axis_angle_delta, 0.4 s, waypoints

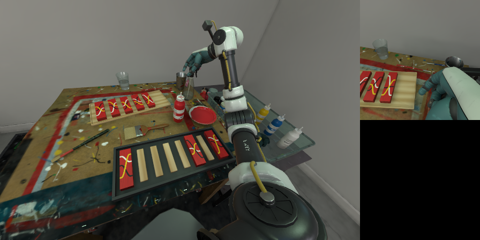R 556 -472 274, 18 53 -83, 92 -39 -5, 36, tips 15 12 124, 15 82 126, 6 43 74, -10 40 66, -22 39 60. Base. Head -39 37. Camera 128 -57 510, 52 -50 -69, -62 -78 10

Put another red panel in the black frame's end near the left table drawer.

position: 1.5 -0.8 -0.3; rotation: -0.39 -0.82 -0.42 3.5; gripper: 3.6; thumb: 0.0 0.0 0.0; index: 0.0 0.0 0.0; middle: 0.0 0.0 0.0; ring: 0.0 0.0 0.0; little: 0.0 0.0 0.0
base: 0.0 0.0 0.0
